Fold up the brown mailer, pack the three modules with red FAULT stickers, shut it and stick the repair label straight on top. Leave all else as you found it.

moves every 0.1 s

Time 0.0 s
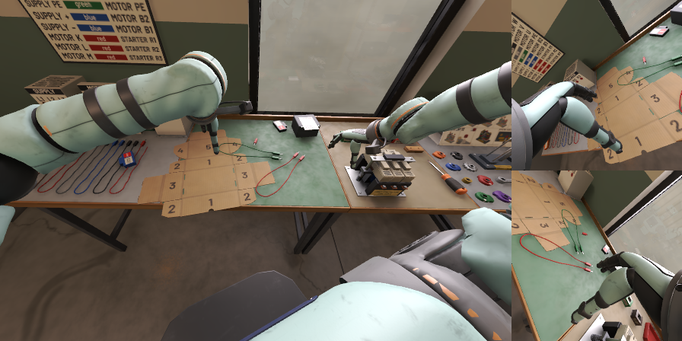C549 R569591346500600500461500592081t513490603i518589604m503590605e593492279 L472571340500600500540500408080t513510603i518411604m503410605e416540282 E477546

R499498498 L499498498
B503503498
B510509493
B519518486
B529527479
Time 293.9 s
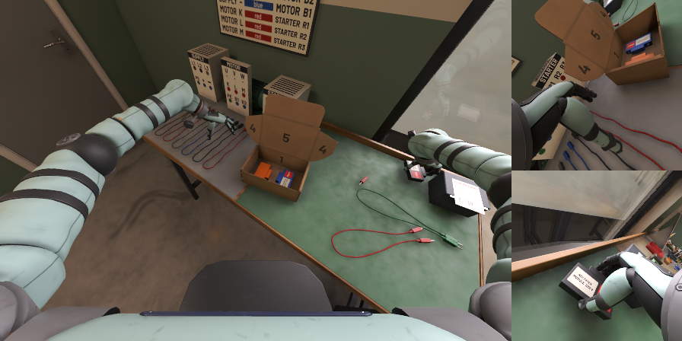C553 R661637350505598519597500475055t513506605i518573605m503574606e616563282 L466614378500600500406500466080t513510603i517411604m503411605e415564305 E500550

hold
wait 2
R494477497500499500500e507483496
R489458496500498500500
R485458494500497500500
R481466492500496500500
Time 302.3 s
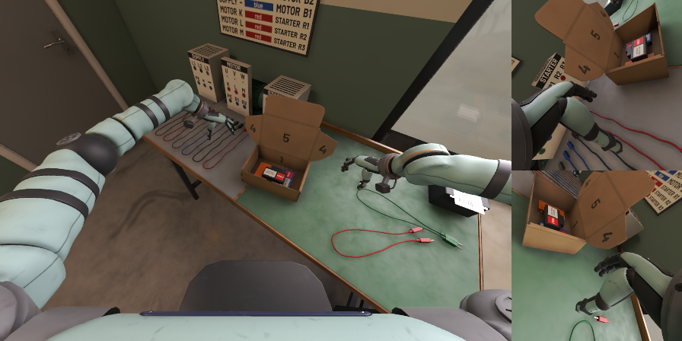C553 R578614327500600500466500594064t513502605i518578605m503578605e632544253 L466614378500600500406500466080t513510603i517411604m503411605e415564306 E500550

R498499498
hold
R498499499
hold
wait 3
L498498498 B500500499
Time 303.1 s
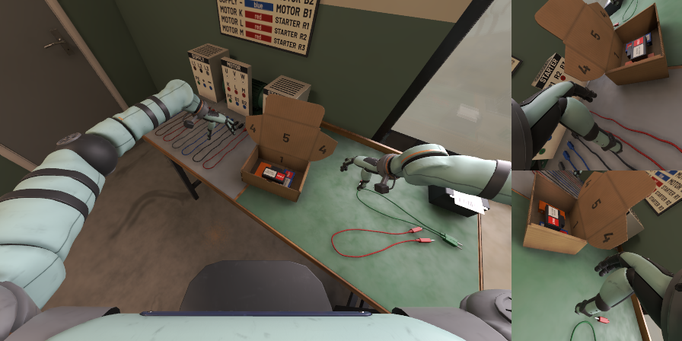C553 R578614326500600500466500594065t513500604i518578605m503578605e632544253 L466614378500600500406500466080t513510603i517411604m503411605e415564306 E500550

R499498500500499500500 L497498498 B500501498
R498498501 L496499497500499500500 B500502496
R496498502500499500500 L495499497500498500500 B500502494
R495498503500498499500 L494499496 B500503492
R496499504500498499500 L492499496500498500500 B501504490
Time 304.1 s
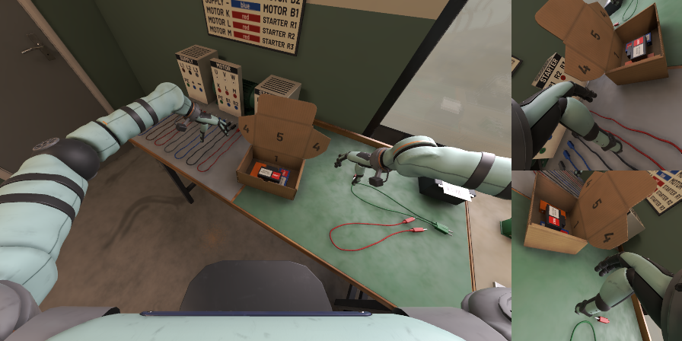C553 R574614332500600500459500591065t513500604i518578605m503578605e631548258 L459614375499600500409499460080t513510603i517411604m503411605e407564302 E500550

R493498508501496500500 L487499493500497499500 B501507481
R492499508501496500500 L486499492500497499500 B501507480
R491499508500496500500 L486499492500496500500 B501508479
R491498508500496500500 L487498491500495500500 B501508479
R491498508500496500500 L486498490500495500500 B501508478
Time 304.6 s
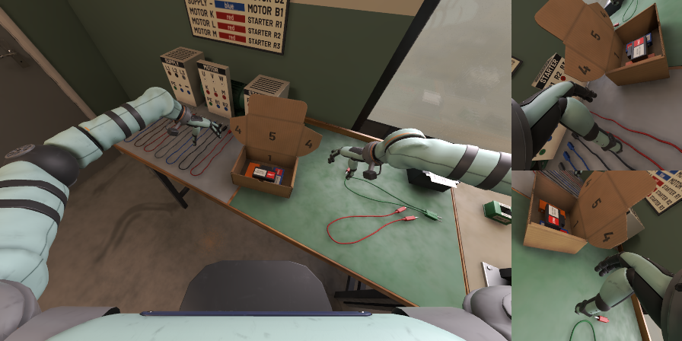C553 R570614336500600500452500588065t513500604i518578605m503578605e629551263 L452614371500600500412500453080t513510603i517411604m503411605e399564297 E500550

R491498509500495500500 L485499490500496500500 B501509477
R490498509500495500500 L485499490500496500500 B501509477
R490499509501496500500 L485498490500495500500 B501509477
R489499509501496500500 L486498489500495500500 B501509476
R490498509500495500500e493504513 L487499489500496500500 B501509476
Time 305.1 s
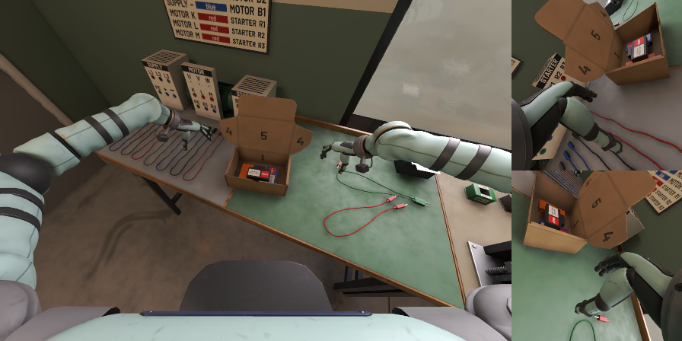C553 R565614342500600500445500583065t513500604i518578605m503578605e626554269 L444614366499600500417500445080t513510603i517411604m503411605e390562291 E500550

R490498509500495500500e493502513 L487499488499496500500 B501509476
R489499508500495500500 L487498488500496500500 B501509477
R490498508500496500500 L487498489500495500500 B501509477
R490498507500496500500 L487499489500495500500 B501509477
R490498506501496500500 L488499489500496500500 B501508478
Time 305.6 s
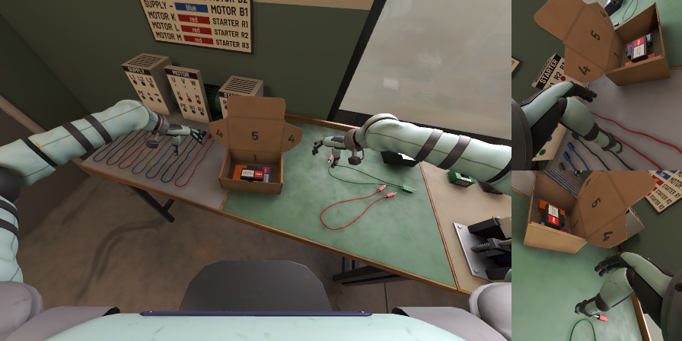C553 R559614347500600499437500578065t513500604i518578605m503578605e623556276 L437614360499600500422500438080t513510603i517411604m503411605e383560284 E500550

R490499506501496500500 L489499489499496500500 B501508480
R491499506500496500500 L490498489500496500500 B501508481
R492499506500496500500 L491498490500497500500 B501507481
R492498505500497500500 L491499490500497500500 B501506482
R493498504500497500500 L492498491500497500500 B500506484
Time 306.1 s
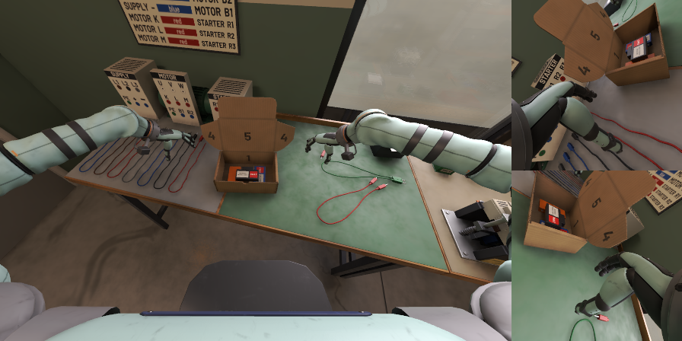C553 R555614351500600500432500573065t513500604i518578605m503578605e619558281 L432614355499600500426500432080t513510603i517411604m503411605e379558278 E500550

R493498503501497500500 L494498491500497500500 B500506485
R494498503501498500500 L494499492500497500500 B501505487
R495498503500498500500 L494499493500498500500 B501504489
R495499503500498500500 L496499495 B500504490
R497499502500498500500 L498498495500499500500 B500503492
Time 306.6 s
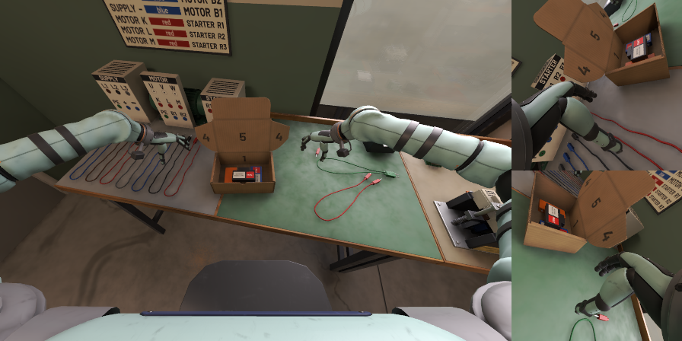C553 R551614353500600500428500570065t513500604i518578605m503578605e616559284 L428614352499600500429500429080t513510603i517411604m503411605e376556274 E500550

R498499500 L498498495500498500500 B500502494
R498499499 L498498496 B500502495
hold
hold
L500499499
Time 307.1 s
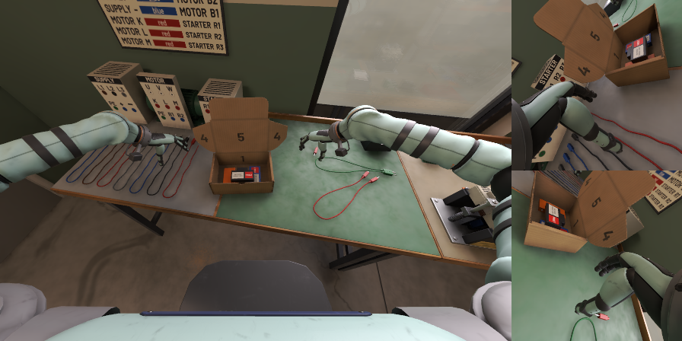C553 R550614354500600500428500569065t513500604i518578605m503578605e616559284 L427614351500600500430500428080t513510603i517411604m503411605e375555273 E500550

hold
hold
hold
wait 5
R487485502505479500500 L511485503505521501500t500497501i500502501m500503500
R475473505510459499500 L521473506510540501500t500495501i500503501
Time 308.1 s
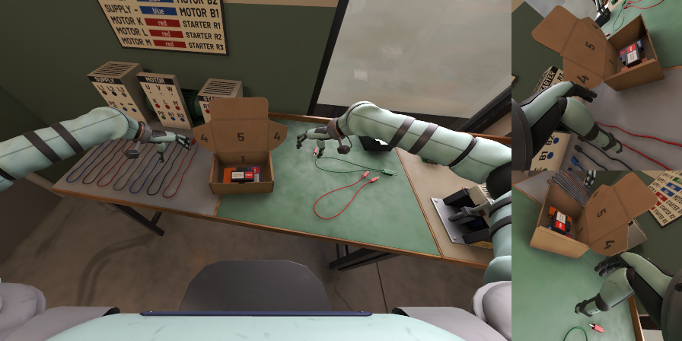C553 R546610355500600505415498552066t513500604i518578605m503578605e615559286 L430610352499600505417502445080t513509603i517412605m503412605e376556274 E500550

R475473507511458499500 L521473507511541501500t500493502i500502501m500501501
R479477506509464500500 L517477506509535501500t500488502i500505501m500502500
R482478504509467500500 L515478505508532501500t500498500i500502500m500501500
R481478503509466500500 L516478505509533501500t500494501i500502501m500503500
R475474506510460499500 L522474507510539501500t500502499i500496499
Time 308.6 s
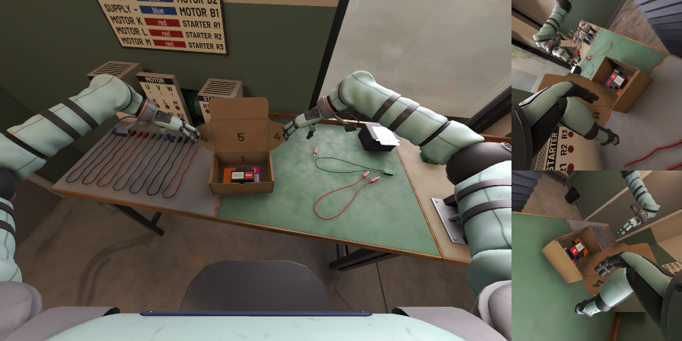C553 R534598359492598520402495483066t513500604i518578605m503578605e604561295 L440598356507597521401505511072t513501605i517418606m503415605e383559284 E500550

R469472510511456499500 L527472510511542501500t500499500i500499499m500505500
R469479512509467499500 L527479513508532501500
R472488513505482499500 L525488514505518501500m500504500
R475495513502492500500 L524495514502507501500i500503500m500503500
R477499512501498500500 L523499514i500503500
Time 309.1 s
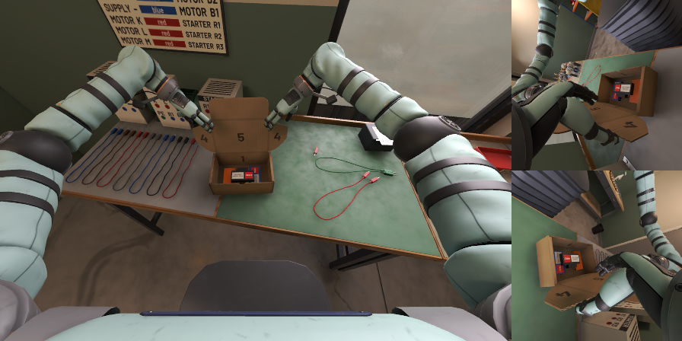C553 R518590366482595525418499443066t513500604i518578605m503578605e580556307 L455590364516595526414501551068t513501605i517419606m503420605e401557299 E500550

R481501511 L519501513t500496500i500502500
R486501509 L515501510t500499500
R493500505 L508500505t500497500i500501500m500502500
L503498501501500500500t500491501i500506501m500504500
Lt499500500i500499500m500501500
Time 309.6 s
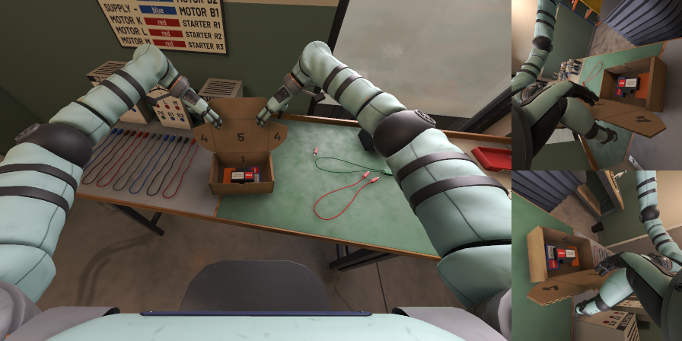C553 R513591370482595525418500443066t513500604i518578605m503578605e570555310 L460591368516595527414500551059t513495605i517423606m503423605e408557303 E500550

Lt500503500i501499500m500499500
Lt500506499
R500499498 Li500500499
L501499499
hold
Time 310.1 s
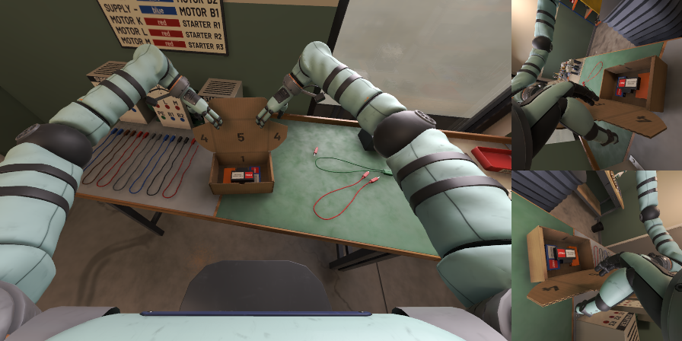C553 R513591370482595525418500443066t513500604i518578605m503578605e570555310 L460591368516595527414500550065t513500605i517422605m503422605e408557303 E500550

hold
hold
R502510498t500502500i500498500 L500511499t500498500i500502500m500501500
R502522499t500509501i500494501m500497500 L498522499500501500500t500491501i500506501m500503500
R502523500t500505500i500495500m500495500 L497523499500502500500t500495500i500504500m500505500
R503518499500501500500t500508500i500494500m500497499 L498518499500500500500t500492500i500506500m500503500
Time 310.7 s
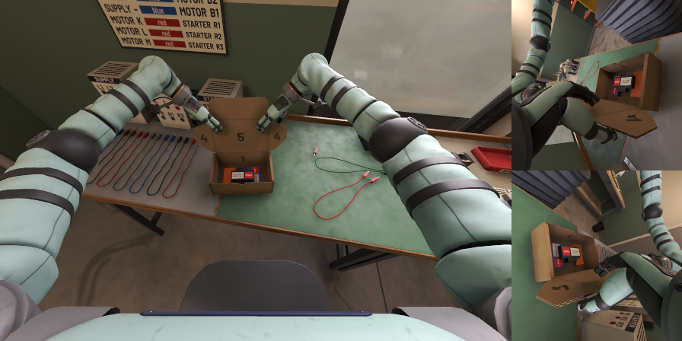C553 R513599370482595525418500443057t513506605i518574606m503576605e569559309 L459599369516595526414500552057t513495605i517426606m503424605e409561303 E500550

R502509497500505500500t500499500i500499500m500499500 L498509498500495500500t500501500i501500500
R502501495501510500500t500503500i500495500m500495500 L499501495500489500500t500503500i500505500m500505500e487500494
R502496492501515500500t500503500e524501495 L500496492500484500500e480499489
R502495490500519500500t501511499i500493500m500496500 L499495490500480501500m500505500
R502495489500523500500t502522497i500487499m500492499 L500495488500477501500t501502500i500505500m500505500
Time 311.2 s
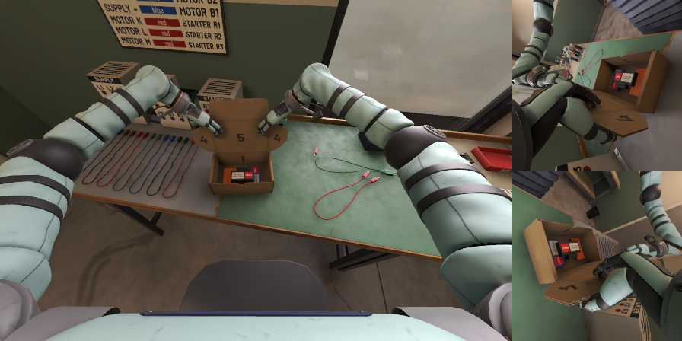C553 R514601368489595529407500463048t512510605i518568605m504573606e580561307 L458601366509595529405500531054t512497605i517431605m504428606e401562298 E500550

R500496487500526500500t503531493i500482497m500489498 L502496486500474500500i500505500
R498496486500528501500t503525493 L504497486501472499500i500505500m499505500
R497497486500527501500t503524491i499483495m499484497 L505497487501473499500t502501500i500505500m499507500
R495497486500519501500t503513495i500491497m499488498 L506497488500481499500i500505500
R494498486501509501500t503511496i500493498m499490499 L506498488500491500500i500506500m499505500
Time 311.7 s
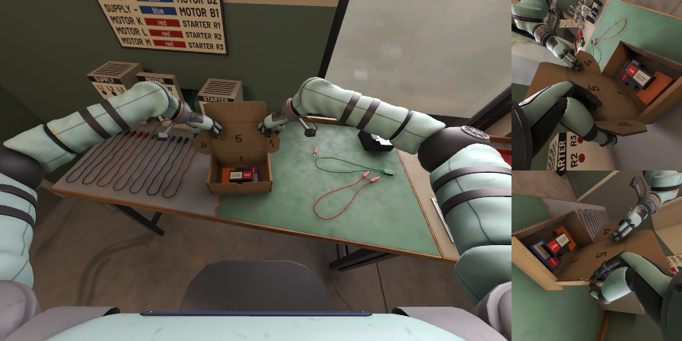C553 R513600362502595531400500508004t512536600i517547602m504558603e592558303 L460600360496595531401500485050t511500604i517438605m504436606e390559291 E500550

R494498489501503500500t502506498i500498499m500497500 L506499489501497500500m499505500
R494498491501500500500t502509497i500496499m500497500 L507499491502500500500i500506500m500506500
R493497492502496500500t502508498i500497500m500498501 L507499493502504500500i500504500m500506500
R494497494502493500500t502512495i500494499m500496500 L507499494502507500500i500506500m500506500
R496497496501492500500t503517492i499491497m500495499 L504499496501507500500m500506500
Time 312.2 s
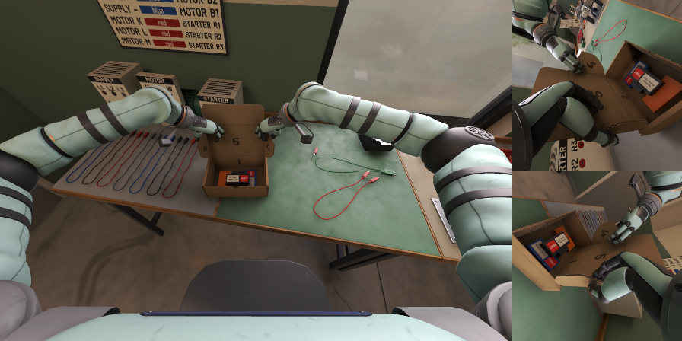C553 R510600358501594534400499505003t513535601i518546602m504554604e593558302 L463600356496594534401501488044t512501604i517446606m503443606e389559290 E500550

R498498498500493499500t503518491i499490496 L501499499500506500500i500505500m500506500
R500498499500495499500t503519490m500496499 L500498500500505500500i500504500m500506500
R500498500500496500500t504522488i500487494m500494498 L500498499500505501500t500492501i500504499m500502499
R500498500500496500500i500486494m500494499 L500499499t501482500i500509496m500503497
R500498499t504522488 L500499499500502500500t501470498i499515493m500506496
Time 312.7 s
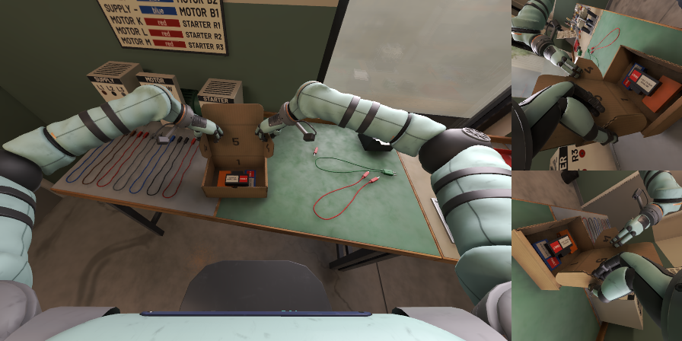C553 R510600357499594534400500497000t512536601i519545602m504552604e593559302 L463600356499594534400500497035t513499605i517452605m503450605e390559290 E500550

Rt504523487i498486494m500494498 Lt502467495i499516492m500507496
R500498499500499500500t505524487 Li500510495
Lt503474491i499514496m501512498
Li498514496m501511499
Lt502476491i496515494m501511499
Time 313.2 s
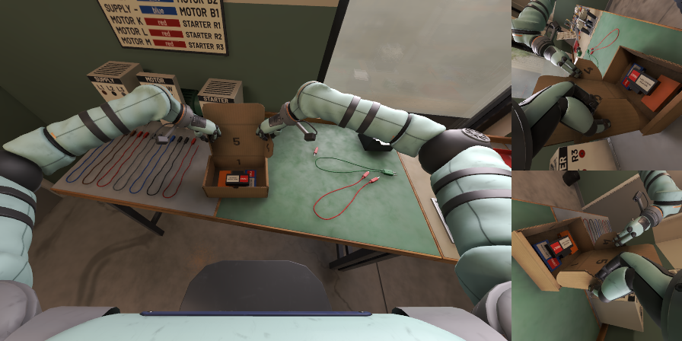C553 R510600357498594534400500495000t511535602i514545603m503549604e593559302 L463600356499594534400500498001t514478604i517466602m505463601e390560290 E500550

R499497499 Lt502474489i497516489m500509498
R498497499t506525486i502485492m500497499 L501498498501501500500t502472489
R495498499501501500500 L500498498501502500500t502470488
R492498498501503500500 L499499498501503500500
R491498497501503500500 L499498498501503500500m500502499
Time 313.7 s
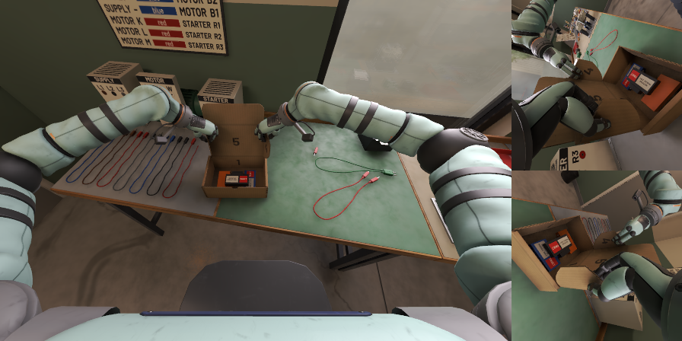C553 R509600357499594535400499498000t513535602i519544603m503548603e592559303 L462600356500594535400500500000t514478604i517467602m504469601e389560290 E500550

R492500494502502500500 L499499494502503500500
R494502488505500500500t502526485m500499500 L500502488504502499500
R496506480507499500500t502525486i497486493m501495498 L500507480507501500500
R498510473509499499500 L500512473510500500500
R500513472511500499500 L500515472512500499500i497516489
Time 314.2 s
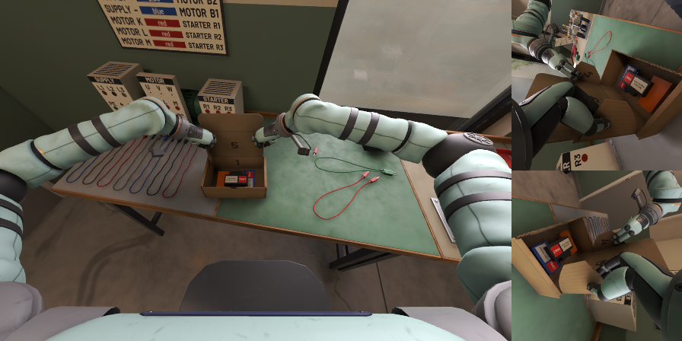C553 R507602350499589545400500499000t514536602i518545604m504546603e595561301 L461603349500589545400499502000t513478604i517467602m504469601e383562284 E500550

R500514476512500500500 L500516477512500499500
R500513481513499500500 L501515482513500499500
R500513485514499499500 L501514485514501500500
R500513487513500499500 L501514487513501500500
R500513488512500500500i499484491m500497499 L501514489512500499500
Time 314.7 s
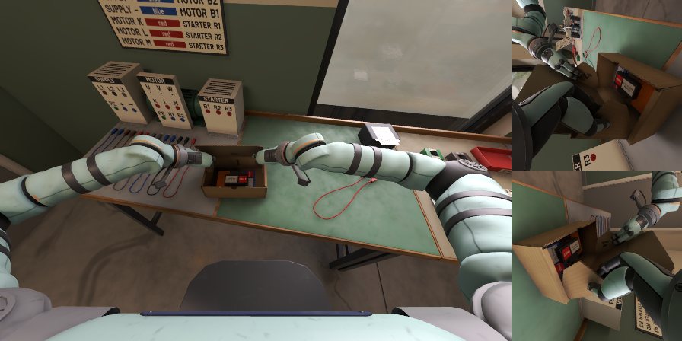C553 R507609341499575566400500499000t514536602i517546604m504546603e600573294 L461610340501575566400499502000t513478604i517467602m504469601e378571272 E500550

R501513490511500500500 L500514491511500499500t503471488i497517488
R501513491510500500500 L499513492510501500500
R501514492512500499500 L499515493512501500500
R501517493515500499500 L500517494515500499500
R501518493517501499500 L500518494517500499500
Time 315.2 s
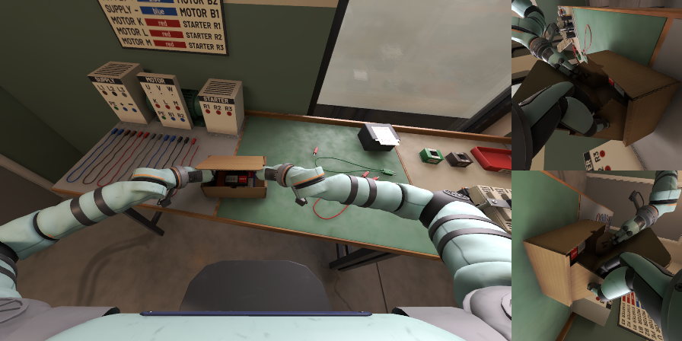C553 R507615337498560580400499499000t513536602i519546604m504547603e602588284 L461617337502560580400500503000t512477604i517467602m504469601e378584260 E500550

R501516494516501500500 L500516495517500500500t504472489i497518488
R501513497512500499500 L500512496513500500500
R501507499506500499500
L501502499
hold
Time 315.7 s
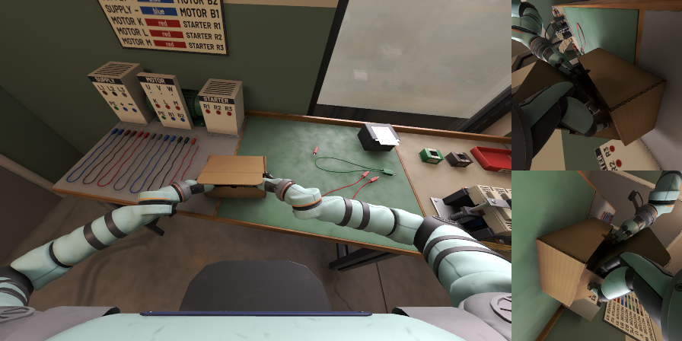C553 R507620335498542591400499498000t513536602i519546604m504547603e601598275 L460622336503542591400500503000t512478604i517467602m504468601e381595250 E500550

Rt502523486i498483491m500497499 Li497518487
L501499499t504474491i497517489
R501499501497501499500t501520489i498486493m500499500 L500497500497500500500t502488497i499508495m500501499
R500497500493502499500t501516493i499488495 L498495500493500500500t500500499i500499500m500499500
R499497500490502499500t501507497i500494498m500499500 L496493501490500500500t500501500i500498501
